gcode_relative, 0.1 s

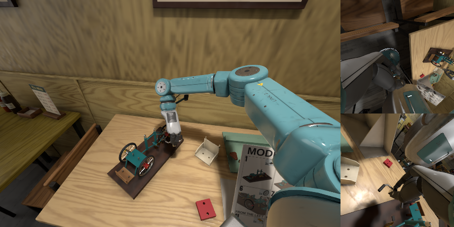R 454 -293 133, 0 1 -100, -89 45 1, 1, tips 16 36 124, 16 58 125, 6 45 63. L 417 365 248, -30 -95 0, 0 0 100, 9, tips 15 -30 124, 15 -64 126, 6 -43 74. Base. Head -36 39. Camera 146 -51 592, 63 -46 -62, -59 -81 0

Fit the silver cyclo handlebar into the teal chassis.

T1 G91 G1 X3.1 Y2.6 Z5.0 A0.0 B0.0 C-1.5 S0.0
T2 G91 G1 X0.0 Y0.0 Z0.0 A0.0 B0.0 C0.0 S8.5
